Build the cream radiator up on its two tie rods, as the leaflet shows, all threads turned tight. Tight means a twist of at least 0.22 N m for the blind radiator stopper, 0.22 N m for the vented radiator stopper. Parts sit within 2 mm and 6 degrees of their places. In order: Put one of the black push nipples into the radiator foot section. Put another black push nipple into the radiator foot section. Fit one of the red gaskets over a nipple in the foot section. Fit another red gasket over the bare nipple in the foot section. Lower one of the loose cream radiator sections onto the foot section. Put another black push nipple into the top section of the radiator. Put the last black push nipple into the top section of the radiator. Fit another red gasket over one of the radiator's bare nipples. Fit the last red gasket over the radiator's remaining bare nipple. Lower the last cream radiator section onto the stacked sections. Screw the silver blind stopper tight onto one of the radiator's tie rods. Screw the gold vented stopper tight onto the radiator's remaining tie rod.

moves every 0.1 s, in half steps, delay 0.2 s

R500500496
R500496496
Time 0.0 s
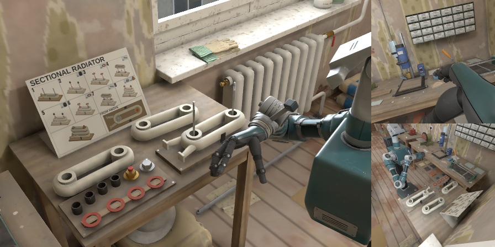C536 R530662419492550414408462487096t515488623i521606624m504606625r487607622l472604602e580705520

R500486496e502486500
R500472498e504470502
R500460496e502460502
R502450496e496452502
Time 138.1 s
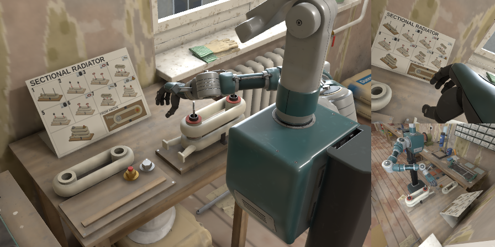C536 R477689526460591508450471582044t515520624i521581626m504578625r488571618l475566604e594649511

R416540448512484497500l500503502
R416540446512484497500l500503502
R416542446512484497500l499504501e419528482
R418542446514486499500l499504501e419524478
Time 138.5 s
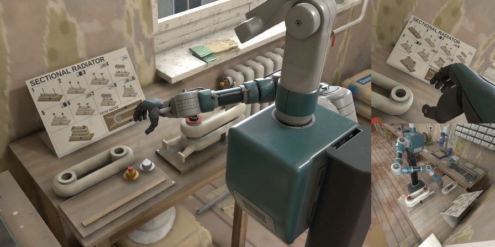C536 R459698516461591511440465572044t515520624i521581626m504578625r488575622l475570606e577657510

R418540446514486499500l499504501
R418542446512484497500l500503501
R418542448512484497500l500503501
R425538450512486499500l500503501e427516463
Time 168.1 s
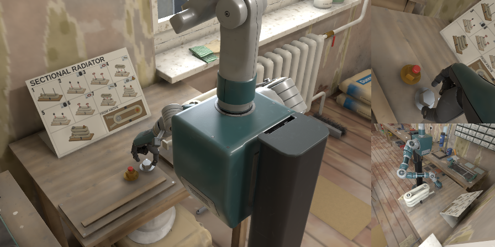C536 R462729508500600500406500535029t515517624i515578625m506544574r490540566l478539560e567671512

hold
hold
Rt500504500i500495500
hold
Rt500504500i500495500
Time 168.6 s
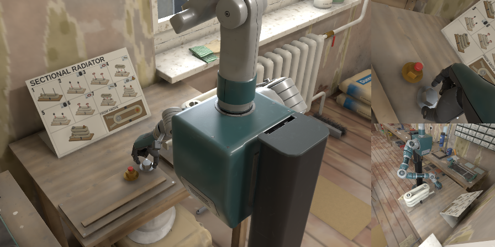C536 R462731508500600500406500535029t515517624i515578625m506544574r490540566l478539560e567672512

Rt500504500i500495500
Ri500495500
Rt500503500i500495500
Rt500499500i500495500
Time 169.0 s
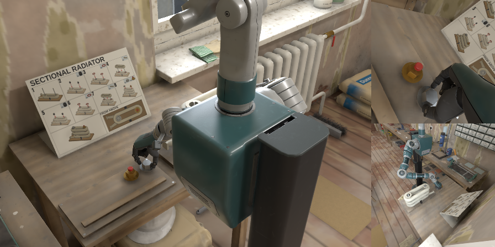C536 R462731508500600500406500535021t515521624i515572625m506543574r490540566l478539560e567672512

Ri500495500
Rt500501500i500499500
Rt500507499i500494498m500500499r500500499l501500499
Rt501513498i501490497m500500497r500500497l501500497
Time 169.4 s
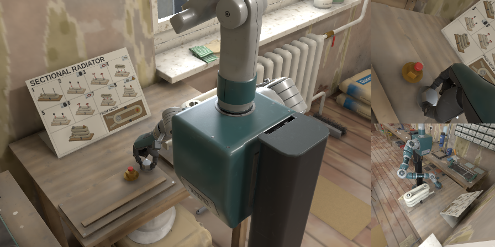C536 R462731508500600500406500535019t515521624i516567626m506543574r490540566l478539560e567672512

Rt501515497i502486496
R500490498m500500497r500500497l501500497
R500476498m500500497r500500497l501501497
R504454502m500500497r500500497
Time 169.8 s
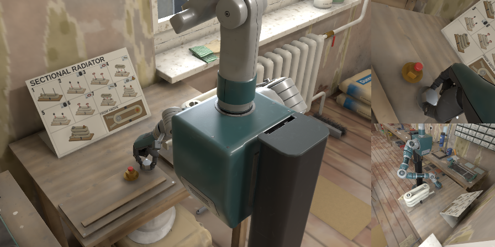C536 R462731508500600500406500535017t515523624i515567626m506544572r490540564l479539557e567672512

R512434507m500500497r500500497l500500498e515462517
R525420516500496500500m500500497r500500497l500500498
R540414525500492500500
R550414534500490500500m500500497r500501498l500501498
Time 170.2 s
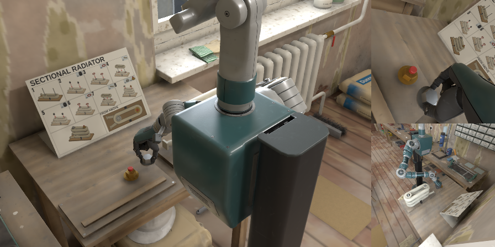C536 R463723509500600500406500535017t515523624i516567626m506544568r490540560l479540554e569668514

R553414538500490500500
R553416538500490498500
R555416538500490498500m500501498r499501499l500501499
R556416536500490500500
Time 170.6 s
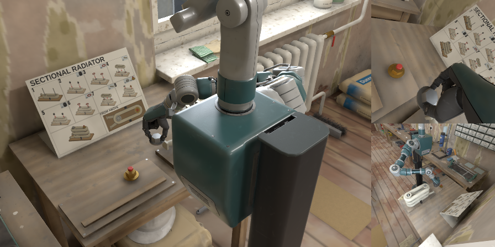C536 R473705516500600500404499529017t515523624i516567626m506544565r491540557l479540552e579655516

R555416538500492500500
R553416538500492500500r500502499
R553418538500490500500
R555426538500490500500
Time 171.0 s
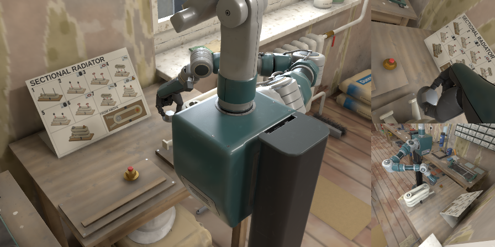C536 R485688525500600501402500522017t515523624i516567626m506545563r490541557l478541551e591643515

R557442538500492498500
R552462536498494498500
R538482527498494500500
R523494516500496500500
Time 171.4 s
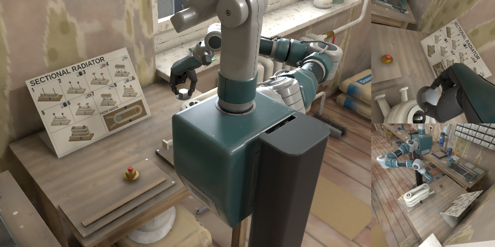C536 R497673533500600501401500515017t515523624i516567626m506545563r490543556l478541551e599635511

R510498505
hold
hold
R503508492
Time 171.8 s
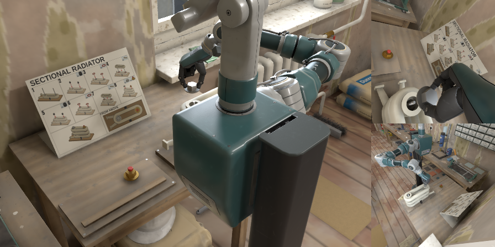C536 R502671538500600500401500512017t515523624i516567626m506545563r490543556l478541551e603634509

R505516486
R505524484
R505528486
R503526490
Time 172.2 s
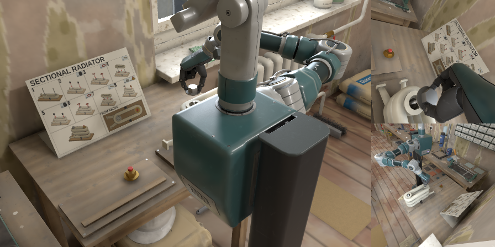C536 R503673537500600500401500513017t515523624i516567626m506545563r490543556l478541551e604633508

R502520494
R500512496
hold
hold
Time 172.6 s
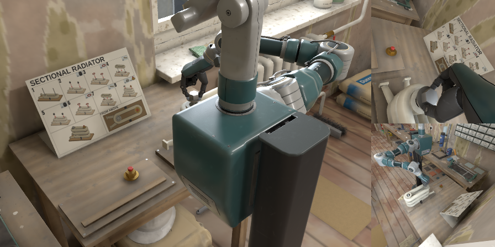C536 R504678536500600500401500513017t515523624i516567626m506545563r490543556l478541551e605633507

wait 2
R498502498
R498506498
R500508496
R500508496
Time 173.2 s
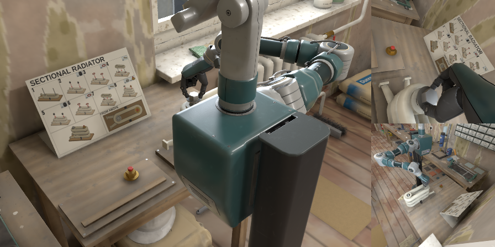C536 R504679536500600500401500513017t515523624i516567626m506545563r490543556l478541551e605634507

R500510496t503514497l500501500
R498510496
R498510496
R500510498
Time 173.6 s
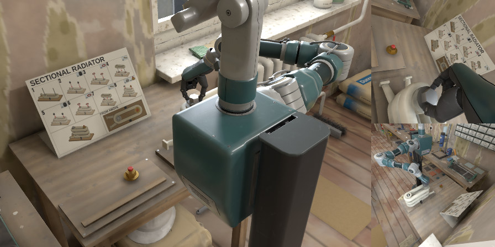C536 R504682536500600500401500513017t515523624i516567626m506545563r490543556l478542551e605634507

R500508498
hold
hold
R500498498
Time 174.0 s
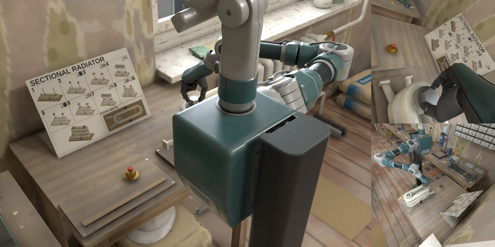C536 R504683536499600500401499513016t516523624i516564625m506545563r490543556l478542551e605634507

hold
hold
R500498496
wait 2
Rt500508498i500494498
R500498496t500501500i500499500
R500496496t500499500i500501500
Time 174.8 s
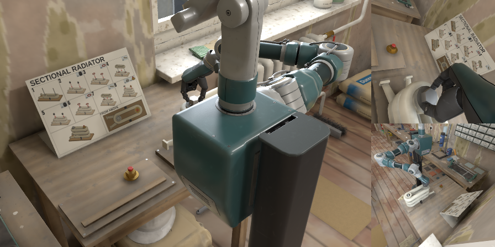C536 R504683536500600500401500513016t516523624i516565625m506545563r490543556l478542551e605634507

R502496496t500498500i500501500
R517498493t500498500i500502500
R532498494t500497500i500502500
R537498511t500493500i501508500m500499504r500499502l500499501
R536500527t500490500i501507499m500499506r500498506l501498505
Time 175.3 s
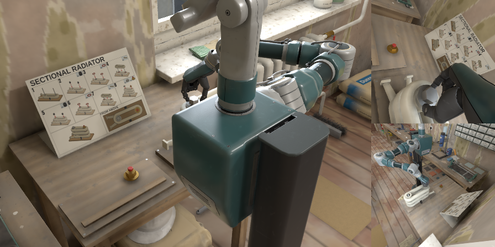C536 R506683535499600500401499513022t516521624i515572626m506545563r490543556l478542551e606633506

R538502525t500493500i500503499m500500506r500499505l500499503
R538502503i500499499m500500506r500499503l501498505
R530500474i500496499m500500505r500500502l501499504
R515500453i500493500m500500504r500500502
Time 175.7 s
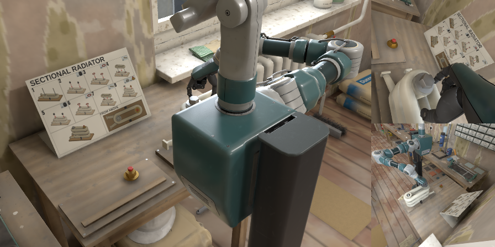C536 R513683540499600500401499513038t516512624i515588625m506544569r490541561l478540555e610630503

R496500444i502492500r500500502l500500502
R476500438t499501500i503495501r500500502l500500502
R459502459i502504501m500500501r500500502
R456504493i501508501
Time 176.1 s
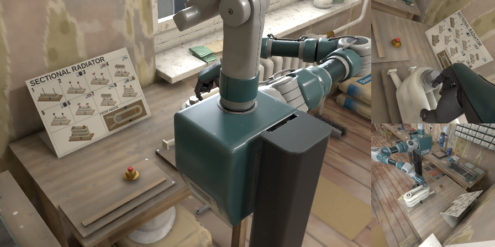C536 R517683533499600500401499515032t516512624i514573624m506544573r490541563l479539559e615626498

R466504524i500508501r500499501
R483502543i499508500r500499501
R503500548i498507500
R521498544
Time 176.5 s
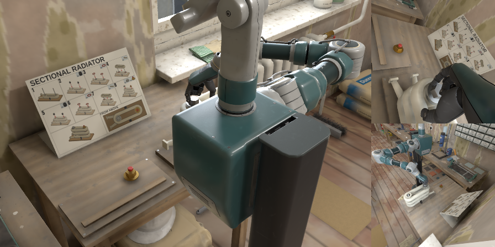C536 R509683532500600500401500512034t515513624i517580625m506544574r490541565l479539560e611630502

R532498524
R536498501i499496500
R526498474i500496500
R513500455i501493500
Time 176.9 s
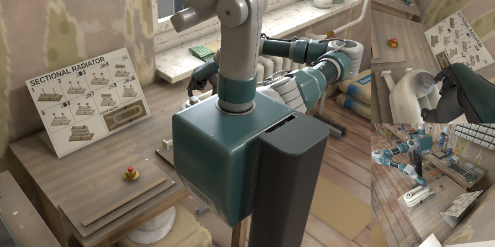C536 R513683540500600500401500513037t515513624i515586625m506544574r490540566l479539560e610631503

R496500444i503492501
R476502438i503496501
R459502459
R456502493i501508501
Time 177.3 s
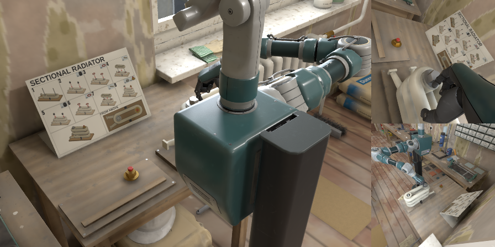C536 R517683533499600500401499514031t515513624i515573625m506544574r490540566l479539560e615626498

R466502526i500508500
R483502543i500507500
R503500546i499504500
R521498542
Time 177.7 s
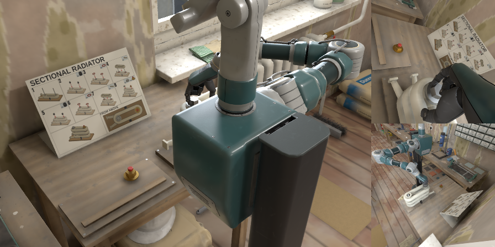C536 R509683532500600500401500512034t515513624i517581626m506544574r490540566l479539560e611630503

R532498522i498497500
R534498498i499496500
R526498472
R515500455i500493500
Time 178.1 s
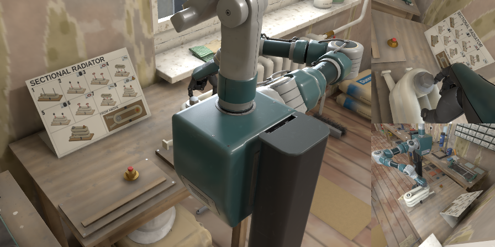C536 R513683540500600500401500513037t515513624i515586626m506544574r490540566l479539560e610631503

R496500444i502493500
R476502438i503496500
R459502459i502504500
R454502493i501508500
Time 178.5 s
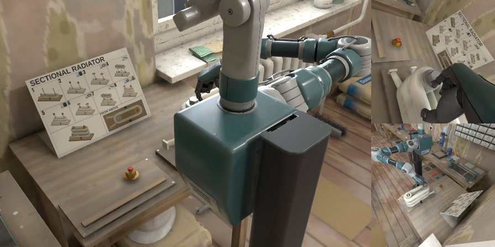C536 R517683533499600500401499514031t515513624i514573625m506544574r490540566l479539560e615626498

R466502524i500509500
R483502543i499509500
R503500546i499505500
R521498542
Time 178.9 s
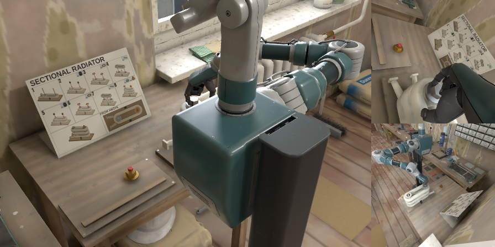C536 R509684532500600500401500512035t515513624i517582625m506544574r490540566l479539560e611631503

R532498522i498497500
R534498498i499496500
R524500472i500496500
R513500453i501494501
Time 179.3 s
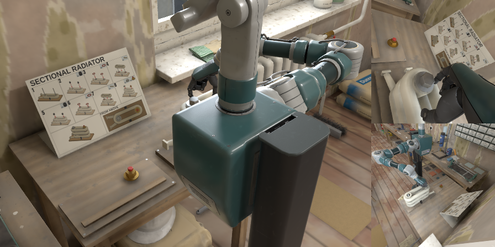C536 R514684540499600500401500513037t515513624i514586625m506544574r490540566l479539560e610631503

R494502443
R474504438i503497501
R461504459i502506501
R456504493i501510500
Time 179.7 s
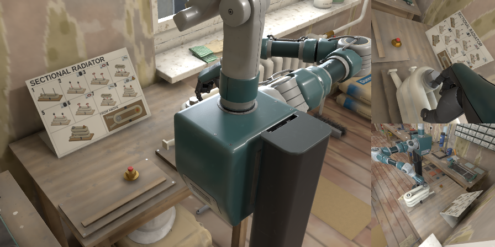C536 R517683533499600500401499514030t515513624i514572625m506544574r490540566l479539560e615626498

R466502524i500510500
R477500540i499509500
R474500532i499507500
R467500516e470518524
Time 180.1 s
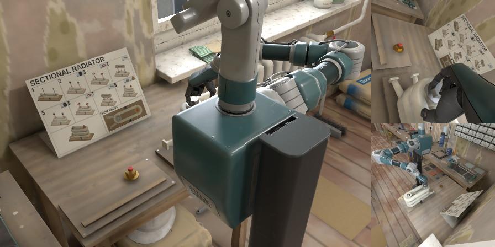C536 R509684532500600500401500512034t515513624i517581626m506544574r490540566l479539560e611631502

R474498500i499498500
R488496495i499496500
hold
hold
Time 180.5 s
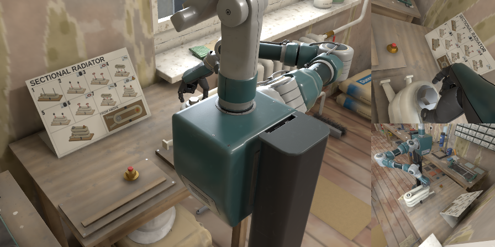C536 R504684536500600500401500513036t515513624i516584626m506544574r490540566l479539560e605635507

R514498495
R530496498
R535496515
R532498530
